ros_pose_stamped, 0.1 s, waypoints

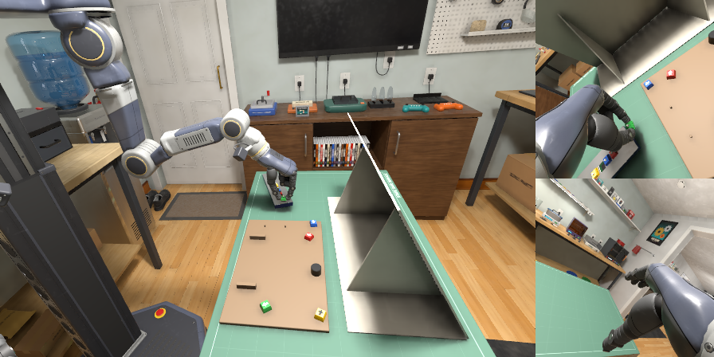R 485 -237 250, 64 -4 -77, 76 -5 64, 96, tips 15 -12 123, 21 106 124, 4 106 125, -13 107 122, -28 104 102. L 481 336 58, 1 0 -100, -94 -33 -1, 2, tips 15 -34 125, 16 -59 126, 7 -44 65, -10 -42 57, -22 -41 52. Base. Camera 734 -234 471, -40 77 -49, 90 43 -7
right_pose: {position: {x: 0.4845, y: -0.2368, z: 0.2498}, orientation: {x: 0.688, y: 0.640, z: 0.233, w: 0.250}}
right_gripper: {position: 0.0960}
right_thumb: {thumb_x: 0.0150, thumb_y: -0.0121, thumb_z: 0.1230}
right_index: {index_x: 0.0211, index_y: 0.1057, index_z: 0.1242}
right_middle: {middle_x: 0.0040, middle_y: 0.1064, middle_z: 0.1253}
right_ring: {ring_x: -0.0125, ring_y: 0.1067, ring_z: 0.1216}
right_little: {little_x: -0.0281, little_y: 0.1044, little_z: 0.1022}
left_pose: {position: {x: 0.4805, y: 0.3362, z: 0.0583}, orientation: {x: -0.816, y: 0.579, z: -0.005, w: 0.001}}
left_gripper: {position: 0.0022}
left_thumb: {thumb_x: 0.0150, thumb_y: -0.0342, thumb_z: 0.1246}
left_index: {index_x: 0.0156, index_y: -0.0586, index_z: 0.1261}
left_middle: {middle_x: 0.0065, middle_y: -0.0443, middle_z: 0.0648}
left_ring: {ring_x: -0.0105, ring_y: -0.0421, ring_z: 0.0574}
left_little: {little_x: -0.0217, little_y: -0.0412, little_z: 0.0523}
base: {forward: 0.0000, left: 0.0000, turn_left: 0.000}

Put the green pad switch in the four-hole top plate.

right_pose: {position: {x: 0.4846, y: -0.2372, z: 0.2493}, orientation: {x: 0.688, y: 0.640, z: 0.233, w: 0.250}}
right_thumb: {thumb_x: 0.0149, thumb_y: -0.0120, thumb_z: 0.1231}
right_index: {index_x: 0.0211, index_y: 0.1056, index_z: 0.1243}
right_middle: {middle_x: 0.0039, middle_y: 0.1063, middle_z: 0.1253}
right_ring: {ring_x: -0.0126, ring_y: 0.1067, ring_z: 0.1216}
left_pose: {position: {x: 0.4317, y: 0.4038, z: 0.0586}, orientation: {x: -0.878, y: 0.479, z: -0.002, w: 0.000}}
left_gripper: {position: 0.0000}
left_thumb: {thumb_x: 0.0159, thumb_y: -0.0426, thumb_z: 0.1224}
left_index: {index_x: 0.0167, index_y: -0.0497, index_z: 0.1237}
left_middle: {middle_x: 0.0064, middle_y: -0.0441, middle_z: 0.0653}
left_ring: {ring_x: -0.0098, ring_y: -0.0415, ring_z: 0.0579}
left_little: {little_x: -0.0209, little_y: -0.0412, little_z: 0.0524}
base: {forward: 0.0005, left: 0.0000, turn_left: -0.001}
